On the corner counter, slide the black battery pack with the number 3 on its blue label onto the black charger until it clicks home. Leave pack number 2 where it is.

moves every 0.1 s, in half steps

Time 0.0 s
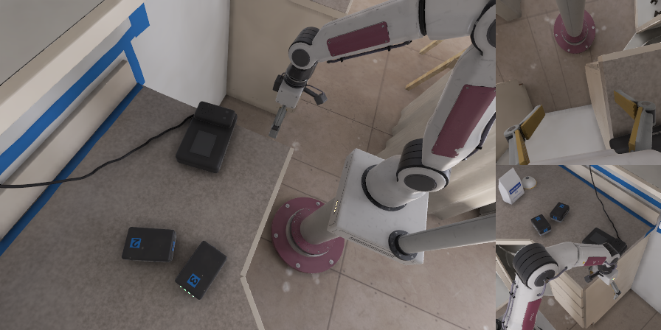C564 R541668371500600500462500408144

hold
R493496488500500504500
R485492466498498513500
R470484437495496524500
R459478410494494537500
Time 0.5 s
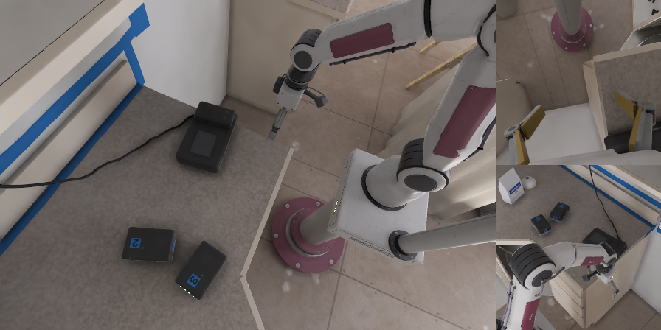C564 R539667367495600499462498407144

R449474389492494545500
R445472379495494548500
R440472374494496550500
R439472371496496549500
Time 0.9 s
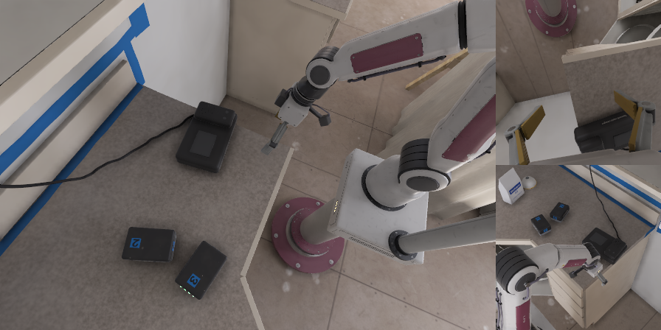C564 R531663350472596496467487406144

R440474370498496550500
R438474369502496547500
R443476373506496543500
R445478379508496539500
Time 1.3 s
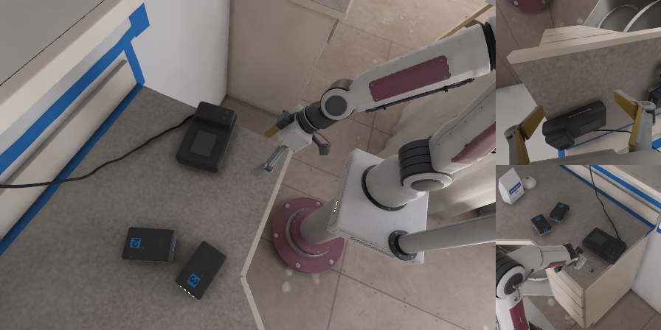C564 R521660330449586497473480406144

R451478388509496533500
R459482405508496526500
R466482422507498519500
R473484436507498514500
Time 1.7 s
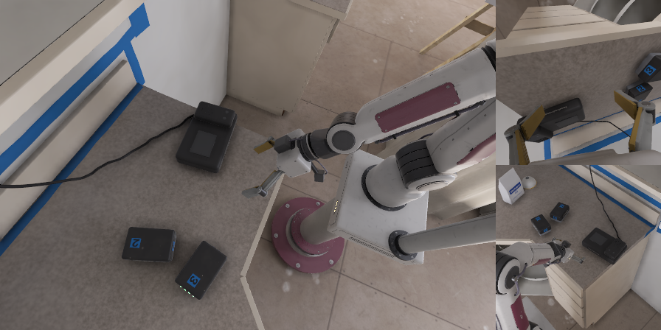C564 R514658315437577500478481404144

R477486442507500512500
R473488441510500511500
R464486421513502515500
R453486398518504518500
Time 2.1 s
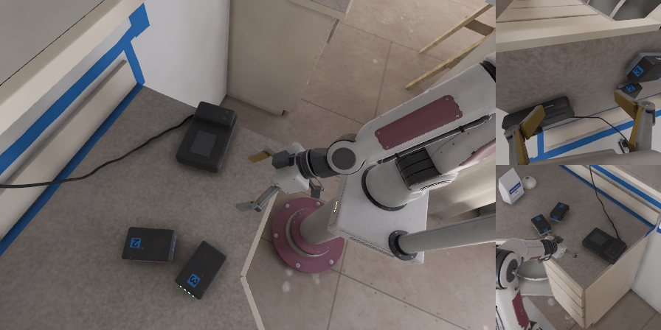C564 R510656306432573504479485404144

R446484381522508519500
R443486373525512518500
R442488371525518517500
R443490369522522515500
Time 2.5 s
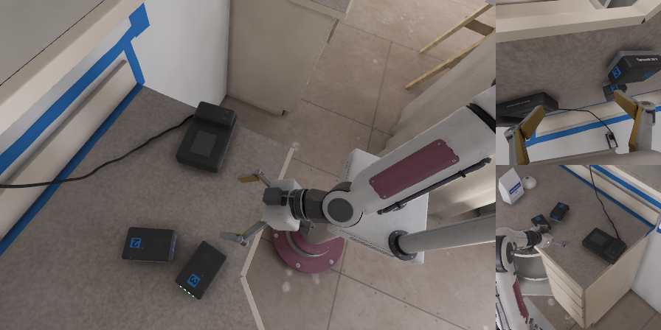C564 R501653288426565516474495404144

R446492368519526511500
R446494370515528510500
R446498370510532507500
R448500376506532507500
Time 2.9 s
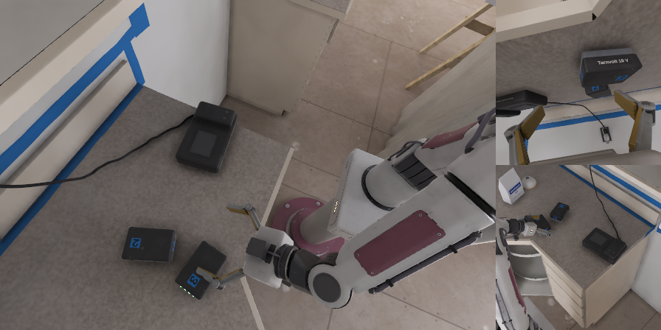C564 R492652268426559534460502408144

R454504387500530504500
R463504405498524504500
R474504434496516503500
R484502459496508503500
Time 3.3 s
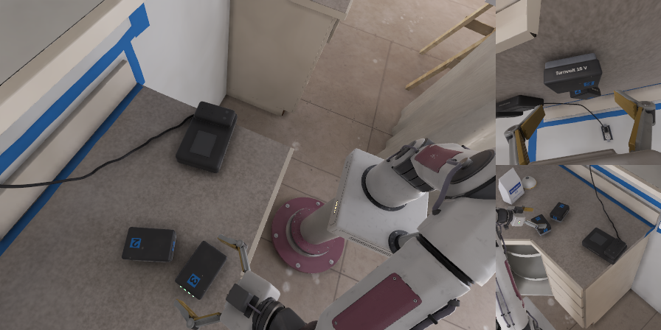C564 R486653252431557544447502415144

R491500482
hold
hold
R498500499
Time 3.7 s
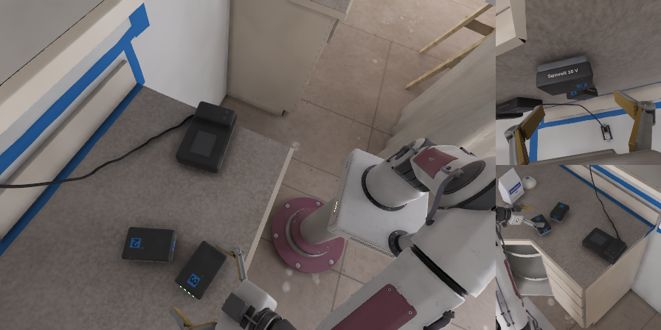C564 R484653250431557545446500416144

hold
hold
R506514512
R509530524
R506554529
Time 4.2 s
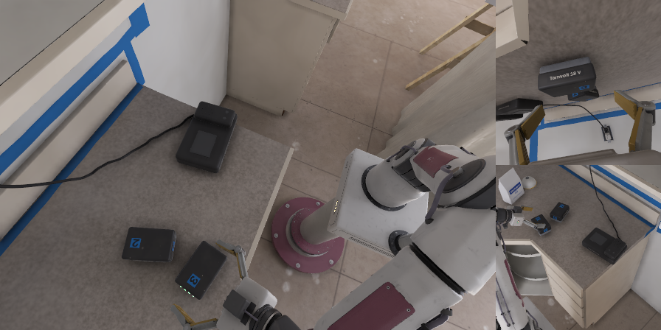C564 R485655252431557545446500416144

R498568528
R493568519
R494556513
R495534506
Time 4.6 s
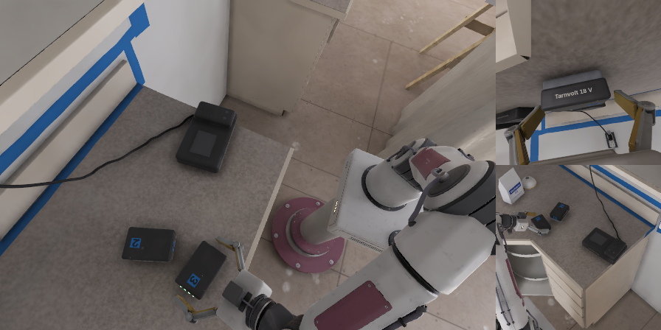C564 R484665255431557545446500416144

R496518503
hold
R500502500500500500460
R500500500500502500460
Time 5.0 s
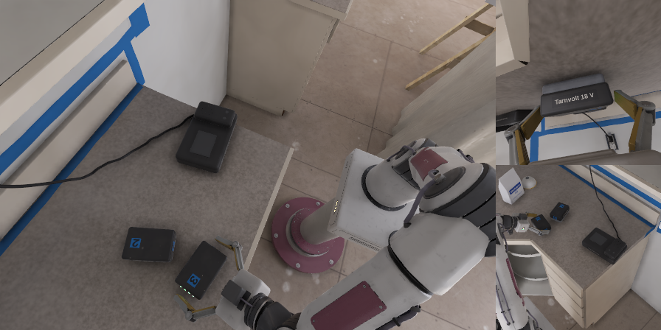C564 R484666255431557545446500416144

R500500500500502500460
R500500500500500500460
R500500500500500500460
R500500500500500500490
